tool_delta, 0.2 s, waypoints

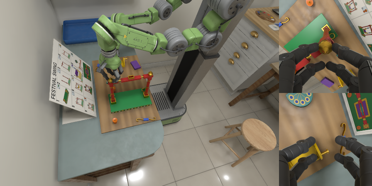R -156 694 731, -29 94 -17, -95 -28 12, 34, tips 18 -25 146, 18 25 147, -18 25 146, -18 -25 146. L -93 552 448, 0 100 0, -91 0 41, 19, tips 19 17 147, 18 -18 147, -18 -7 143, -18 9 143. Base. Camera 813, 6 84 54, 100 -8 0

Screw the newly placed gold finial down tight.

R500500500500500499501t500499500i500500499m500500500r500501500 L500500500500500500506t500503499i500498500m500496500r500504501 B500500500
